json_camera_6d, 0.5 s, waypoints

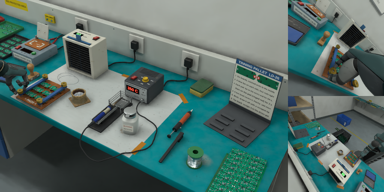R -519 -27 1493, -1 80 60, 73 -41 55, 14, tips 16 26 124, 15 65 125, 6 44 71. Base. Camera 917, 0 -80 -60
{"arm": {"position": [-0.519, -0.027, 1.493], "rotation": [-0.686, -0.437, 0.582, 0.728, -0.406, 0.553], "gripper": 0.014, "thumb": [0.016, 0.026, 0.124], "index": [0.015, 0.065, 0.125], "middle": [0.006, 0.044, 0.071]}, "base": [0.000, 0.000, 0.000]}

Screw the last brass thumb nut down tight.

{"arm": {"position": [-0.519, -0.027, 1.492], "rotation": [-0.690, -0.430, 0.582, 0.724, -0.413, 0.553], "gripper": 0.004, "thumb": [-0.001, 0.034, 0.124], "index": [0.031, 0.058, 0.125], "middle": [0.006, 0.044, 0.070]}, "base": [0.000, 0.000, 0.001]}
